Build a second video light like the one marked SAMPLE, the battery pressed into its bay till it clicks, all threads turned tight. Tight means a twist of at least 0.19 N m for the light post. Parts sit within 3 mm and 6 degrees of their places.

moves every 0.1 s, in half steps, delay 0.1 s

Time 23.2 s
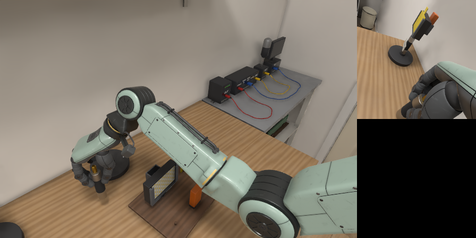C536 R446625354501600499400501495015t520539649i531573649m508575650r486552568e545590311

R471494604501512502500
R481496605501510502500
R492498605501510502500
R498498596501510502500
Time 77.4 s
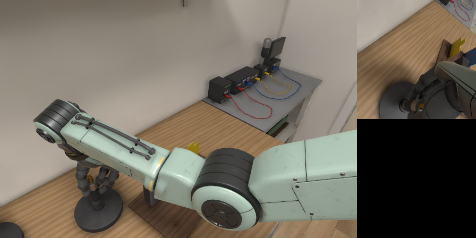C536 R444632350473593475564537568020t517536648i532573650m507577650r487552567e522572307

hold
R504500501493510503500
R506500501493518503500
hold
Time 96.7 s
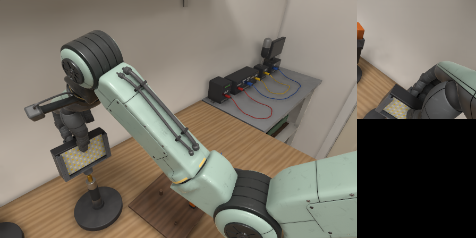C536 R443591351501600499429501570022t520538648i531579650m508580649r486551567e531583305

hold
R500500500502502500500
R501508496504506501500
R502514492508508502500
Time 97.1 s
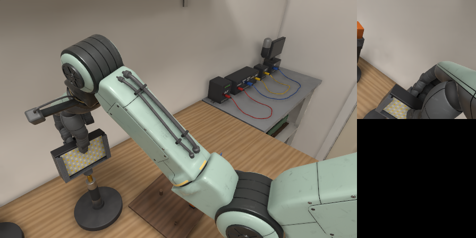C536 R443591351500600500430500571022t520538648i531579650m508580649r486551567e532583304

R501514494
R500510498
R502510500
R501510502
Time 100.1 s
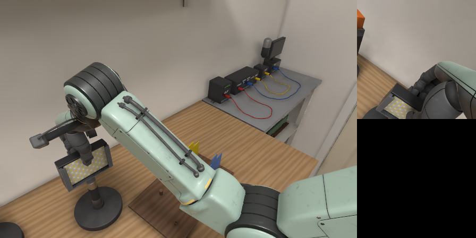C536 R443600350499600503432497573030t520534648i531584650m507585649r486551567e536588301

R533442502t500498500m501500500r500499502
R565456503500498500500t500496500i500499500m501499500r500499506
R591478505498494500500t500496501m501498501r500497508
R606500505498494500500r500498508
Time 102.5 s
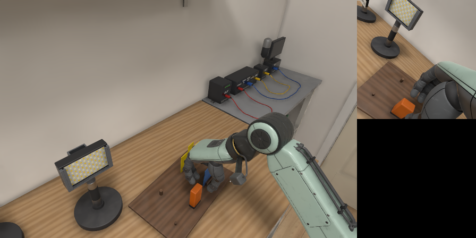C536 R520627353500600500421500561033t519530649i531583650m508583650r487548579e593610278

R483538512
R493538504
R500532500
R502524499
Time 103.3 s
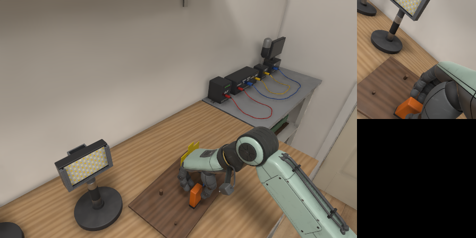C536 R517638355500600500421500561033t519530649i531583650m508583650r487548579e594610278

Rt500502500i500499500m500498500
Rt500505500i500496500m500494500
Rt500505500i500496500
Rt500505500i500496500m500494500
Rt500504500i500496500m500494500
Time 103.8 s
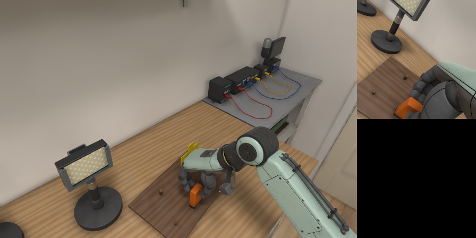C536 R517638355500600500421500561026t519534649i531580650m508578650r487548579e594610278

Rt500504500i500496500m500494500
Rt500504500i500495500m500494500
Rt500500499i500495500m500500499
Rt500500499i500495500
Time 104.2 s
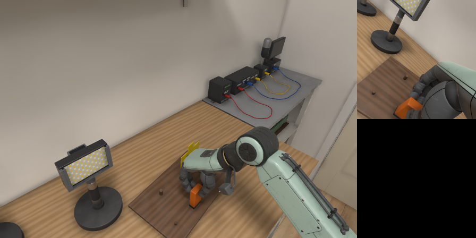C536 R517638355500600500421500561017t520537649i531575650m509573651r487548579e594610278

Rt500509498i499498499m499494498
Rt502523494i498494497m499488496r500500497
Rt504533488i498488495m499484493
Rt504534487i498485495m499483492r500500496
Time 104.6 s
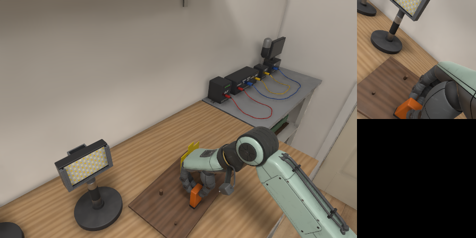C536 R517638355500600500421500561015t520538649i531573650m508572650r487548579e594610278

Rr500500497
Rt503532487r500500497
Rr500500497
Ri497485494r500501497
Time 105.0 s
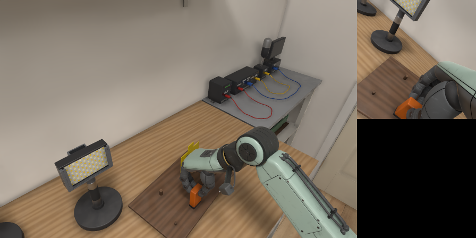C536 R517638355500600500421500561013t520539649i531573650m508572650r487548574e594610278

hold
Rr500501497
hold
R500496500r500501497
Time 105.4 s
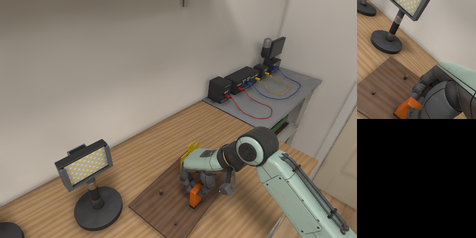C536 R517638355500600500421500561013t520540649i530573650m508572650r487550571e594610278

R496474499
R489448493
R470432480500500502500r500501499
R449426472501502502500
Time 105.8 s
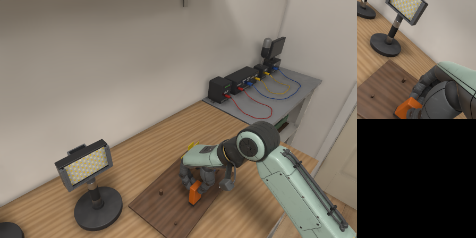C536 R516632354500600500421500561013t520540649i530573650m508572650r486550568e592610279

R438424469502504500500
R433424470
R432424474500502502500
R433424478500504502500
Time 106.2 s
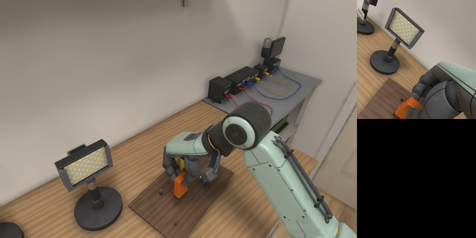C536 R503616348499600502422499563013t520540649i530573650m508572650r486551567e583609286

R433426480500504502500
R428424483500502502500
R427426489500502502500
R426426493t502531487m499482491
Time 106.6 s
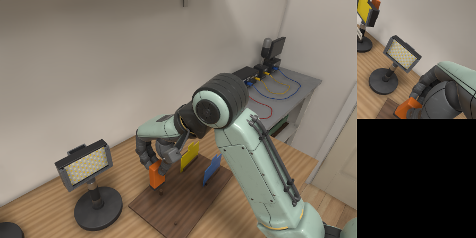C536 R488599343498600502424497565013t520540649i530573650m508572650r486551567e565604294

R426428499500502500500
R423430502500504502500
R422434508500504502500
R420436516
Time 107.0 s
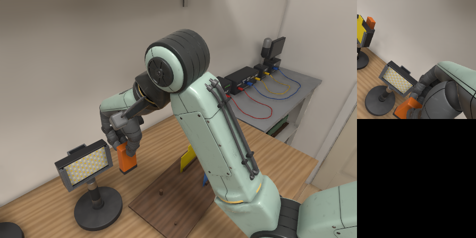C536 R471583343498600502426497567013t520539648i530573649m510572650r486551567e546594301

R419440522500502500500
R417448528500504500500i498486495m497482491
R416466535500504500500
R418486540500502500500
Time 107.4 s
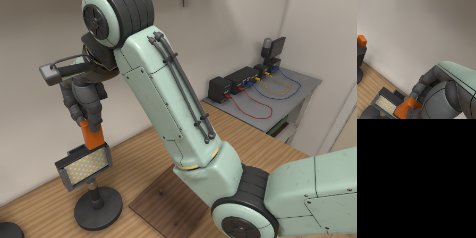C536 R452570347499600501427498568013t520539648i530573650m509572650r486551567e529579306

R441514533500502500500
R464538522500502500500
R485544511500502502500
R497538505
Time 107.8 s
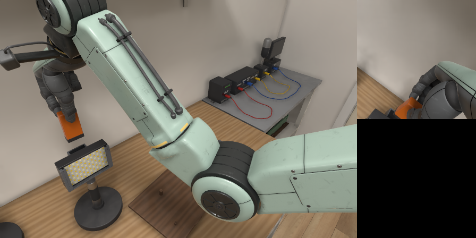C536 R439572354501600500428501570013t520539648i530573650m507572650r486551567e522571309

R501522502
R502508500
hold
hold
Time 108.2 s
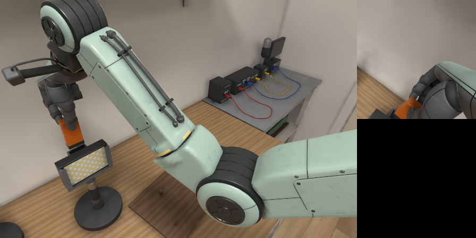C536 R438577355500600500429500570013t520539648i530573650m507572650r486551567e524574309

R500506500500498500500
R502514500502496500500
R502518500502494500500
R502516500
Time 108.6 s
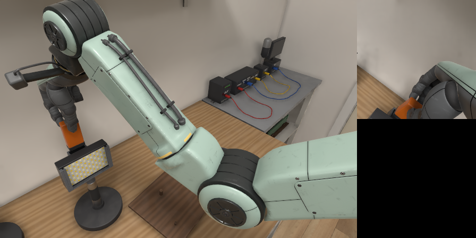C536 R438579355500600500428500569013t520539648i530573650m507572650r486551567e525575308

R500510500500498500500t501531488m499481491
hold
hold
hold
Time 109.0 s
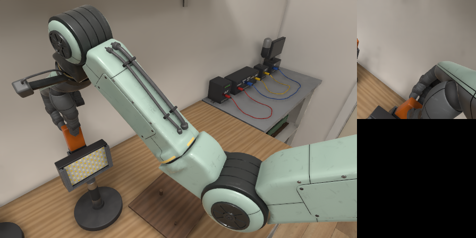C536 R438582355500600501426499567013t519539648i530573650m506571650r486551567e526576308

R502502499500498500500
R500504498500496502500
R500506500
R500506500
R500508500
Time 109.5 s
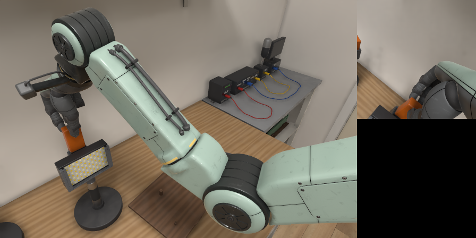C536 R438583355499600501425499566013t519539649i530573650m506571650r486551567e527577308

R500506500
R500504500
hold
hold
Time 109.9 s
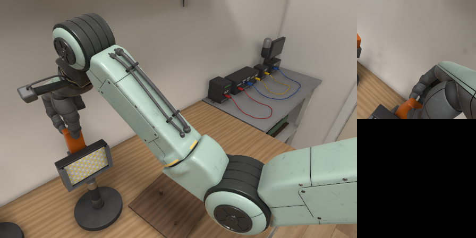C536 R438584355499600500425499566013t519539649i530573650m506571650r486551567e527577308

hold
R502506500
R502514500498500500500
R500520500
R500524500
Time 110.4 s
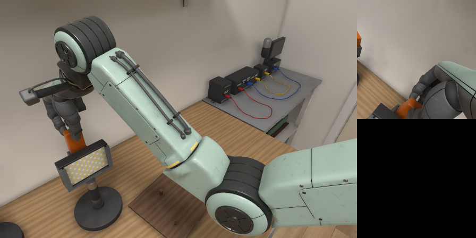C536 R438586355499600500425499566013t519539649i530573650m506571650r486551567e528578308

R500524498
R502528499
R500526500
R500532498
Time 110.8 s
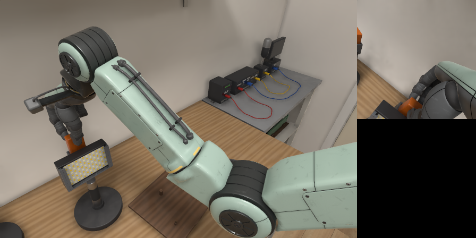C536 R438589355498600500425499566013t519539648i530573650m506571650r486551567e530580307

R500538498
R500542498t504532487m501483493
hold
hold
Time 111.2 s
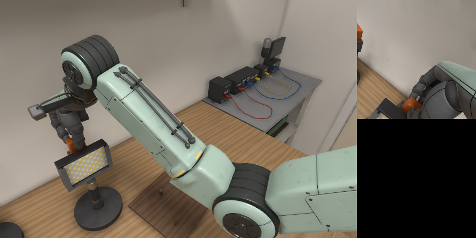C536 R438593355498600500425499566013t519539648i530573650m507571650r486551567e531581307

R502514499
hold
hold
R500506498
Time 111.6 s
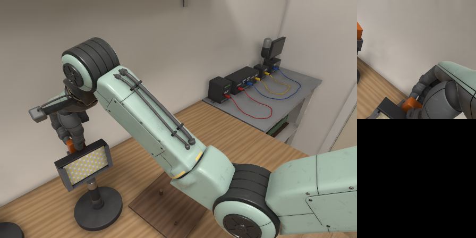C536 R438593355498600500425499566013t520539648i530573650m508572650r486551567e531581307

R501498496500500498500
R500494498500500498500
R500490498
hold
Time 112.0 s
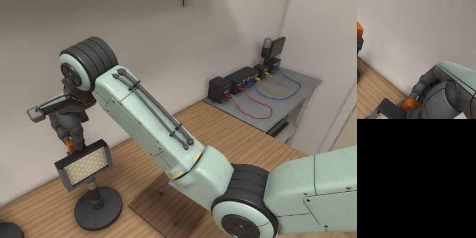C536 R438593355500600500425499566013t520539648i530573650m508572650r486551567e530581307

hold
hold
R500502502498502500500
R500506502t504532487m498482491
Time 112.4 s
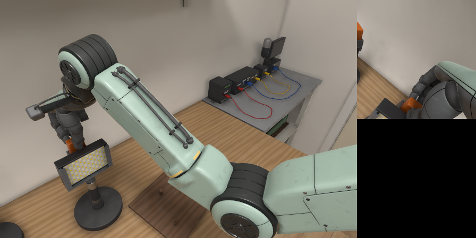C536 R438592355500600500425499566013t520539649i530573650m508572650r486551567e530581307

R500506502499502498500
hold
R500500498500500500500
hold
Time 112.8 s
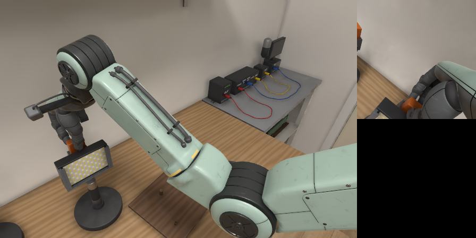C536 R438593355501600500426501567013t520539649i530573650m506571650r486551567e530580307

R500502500t503525491i499489496m501487494
Rt501509498i500496499m500495498
Rt500499500i500501500m499500500
Rm499501500
hold
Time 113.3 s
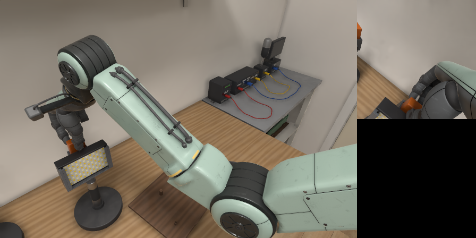C536 R438593355500600500426500567017t520537649i530574650m506572650r486551567e530580307

Rt500500499i500501500m500501500
Rt500498500i500503500m500503500
Rt500494500i500507500m500508500r500499504
Rm501507499r500499506
Rt500497500i500503500m501504499r500499507
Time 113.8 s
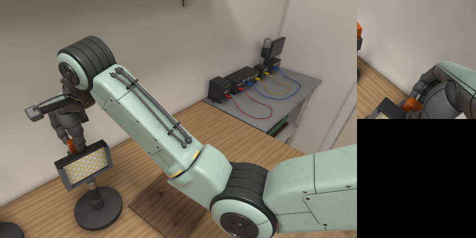C536 R438593355500600500426501567026t520533649i530579650m506578650r487551569e530580307

R500498500i500499500m501500500r500499507
Rt500501500m501499500r500499506
Rr500499504
Rr500499502
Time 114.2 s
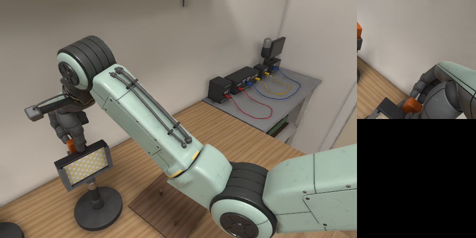C536 R438593355500600500426501567028t520532649i530580650m508580650r487549578e530580307

hold
R500496500r500500501
R500472500
R507448504
R541452520
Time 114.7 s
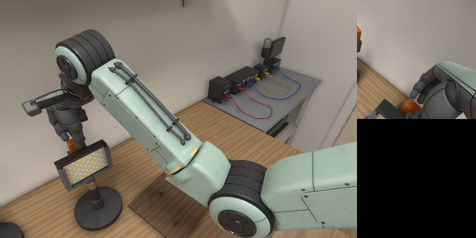C536 R438589355500600500426500567028t520532649i530580650m508580650r487549580e529579307

R576474536500498500500
R594492545
R600502548498498500500
R598510548499496498500
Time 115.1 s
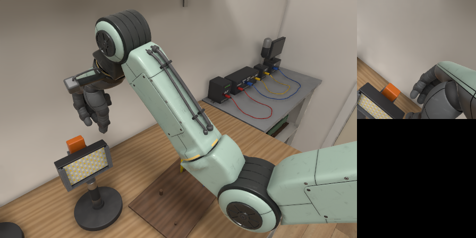C536 R455584363499600500425499566028t520532649i530580650m508580650r487549580e534582312

R596516547
R594520547500498498500
R596524547
R594530545498498500500
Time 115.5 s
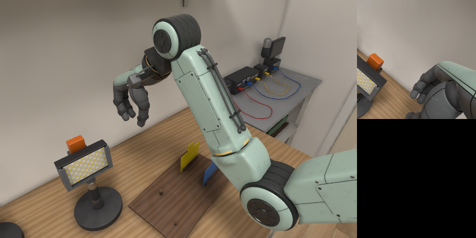C536 R476587373500600501424499565028t520532649i530580650m508580650r487549580e547589316

R592536544498496500500
R588542544
R586546543500498498500
R583552540
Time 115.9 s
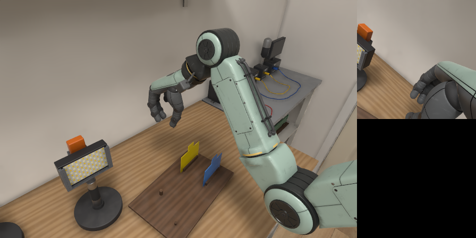C536 R496596383499600500422500563028t520532649i530580650m508580650r487549580e561595318

R579558539500498498500
R576564536
R568566533500498500500
R555562527
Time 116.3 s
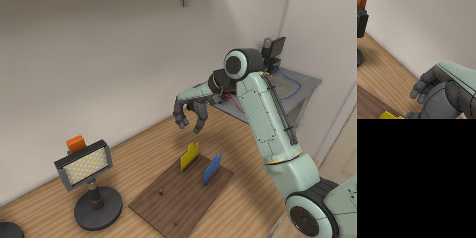C536 R513609392500600500421500562028t520532649i530580650m508580650r487549580e573600315

R542552520
R529542515
R520532511502498500500
R511518505
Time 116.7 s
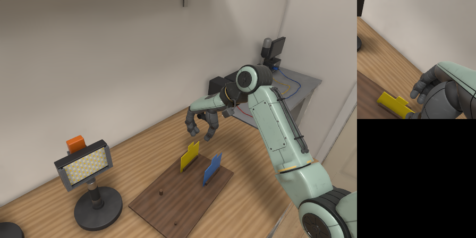C536 R522620396500600500421500561028t520532649i530580650m508580650r487549580e579602312

hold
hold
hold
R482506500t500502500i501499500m500499500
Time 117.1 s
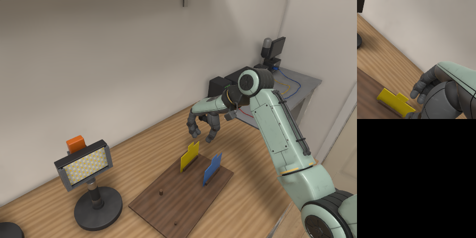C536 R523621397500600500420499561028t520532649i530580650m508580650r487549580e580603311

R463514501t500505500i501496500m500495500
R458520502i500496500
R463524501500502498500t500502500i500499500m500499500
R478528499t501511497i499495499m500496498r500500498
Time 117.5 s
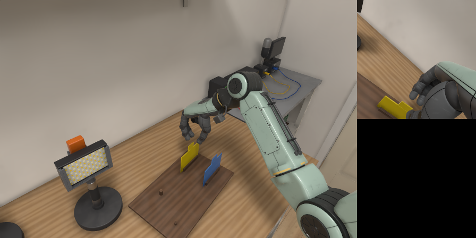C536 R516625397500600500421500561020t520537649i531576650m508575650r487549580e578602312

R494528499t500501500i500499500m500499500r500499500
R502524500t500506498i499497499m500496499r500500498
R502518500t499495501i500501500m500501501r500500501
R500510500i500501501
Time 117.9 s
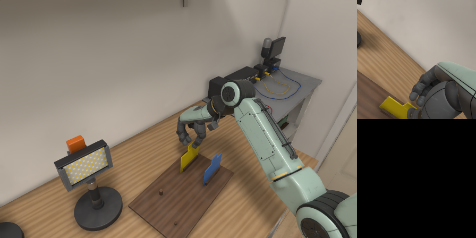C536 R514630397501600500421501561012t520542647i530573649m508573649r487548578e577602311

hold
hold
R500500500
Rt500501500i500497499m500499500
Rt500504500i500494499m500496500
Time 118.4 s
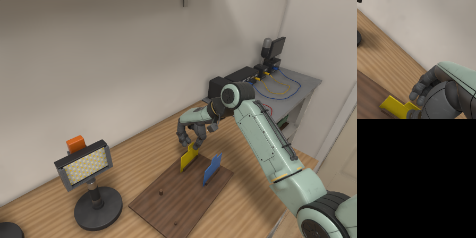C536 R514631397501600500421500561018t519538648i530575650m508574650r487549580e578603310

Ri500494500
Rm500495500
Rt500503500i500496500m500495500
Ri500495500m500495500
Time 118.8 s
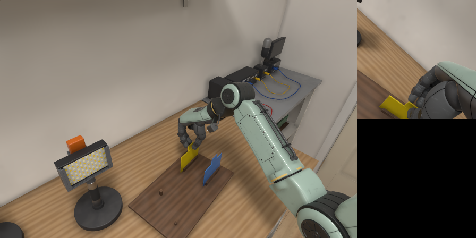C536 R514631397501600500421500561008t519541648i530569650m508569650r487549580e578603310

Rt500503501i500495500m500495500
Rt500503500i500495500m500495500
Rt500504500
Rt500502499i500498499m500500499
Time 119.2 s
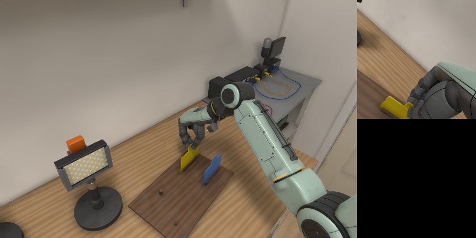C536 R514631397501600500421500561000t519544649i531563650m508564650r487549580e578603310

Rt501507498i499497499m500499499r500500499
Rt501511497i499496498m500496498r500500496
Rt501512497i499494498m500495498
Rm499494497r500500496
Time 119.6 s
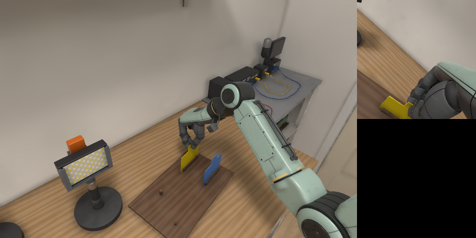C536 R514631397501600500421500561000t520546649i531563650m508564650r487549577e577603310

Rt501511496i498493497r500500497
Rr500500497
Rr500501497
hold
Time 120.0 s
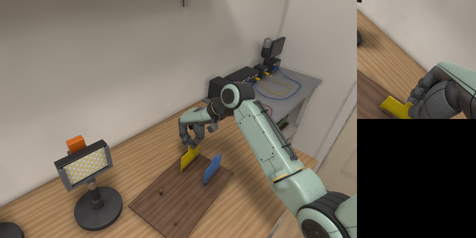C536 R514631397501600500421500561000t519546648i530563650m508563649r487549573e578603310

Ri499494498r500501497
hold
R500494500r500501497
R500470500
R497444495
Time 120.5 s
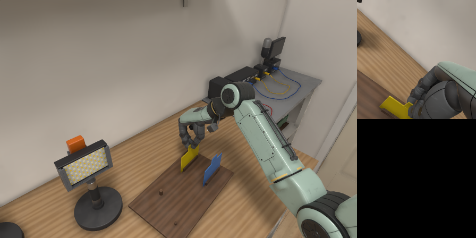C536 R514631397501600500421500561000t519546648i531563650m508563649r487550569e577603310

R488428472501500502500r500501499
R476422447503502503500
R467422432505504503500
R461424429505504503500
